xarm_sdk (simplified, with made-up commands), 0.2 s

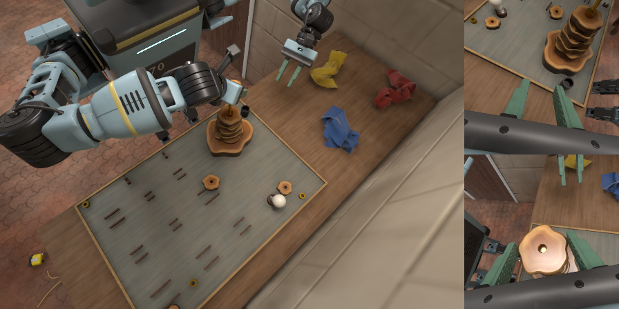R 391 59 312, -25 66 -71, 93 36 0, 72. L 416 290 203, 19 -68 -70, -96 -27 0, 36. Base. Camera 706 -228 794, -29 29 -91, 64 76 4
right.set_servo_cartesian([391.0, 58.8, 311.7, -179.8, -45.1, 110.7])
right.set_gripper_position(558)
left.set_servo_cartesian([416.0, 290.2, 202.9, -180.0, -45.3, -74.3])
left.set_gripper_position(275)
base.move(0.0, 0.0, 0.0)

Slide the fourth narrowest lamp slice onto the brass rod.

right.set_servo_cartesian([391.0, 58.8, 307.7, -179.8, -45.0, 110.7])
right.set_gripper_position(485)
left.set_servo_cartesian([416.0, 290.3, 202.9, -180.0, -45.4, -74.3])
base.move(-0.1, 0.0, 0.0)
